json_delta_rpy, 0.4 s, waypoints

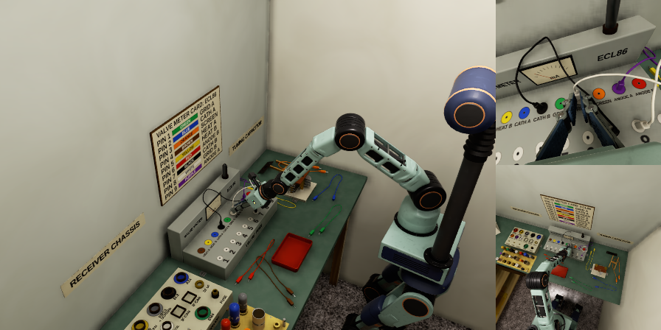R 686 197 105, 70 7 -71, 10 -99 1, 11. Base. Camera -104 1265 1226, 47 -68 -56, -83 -56 0

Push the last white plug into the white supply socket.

{"arm": {"position": {"x": 0.1, "y": 0.0, "z": -14.8}, "rotation": {"roll": -0.7, "pitch": 1.0, "yaw": -0.1}, "grip": 0.00}, "base": {"forward": -0.1, "left": 0.1, "turn_left": 0.0}}
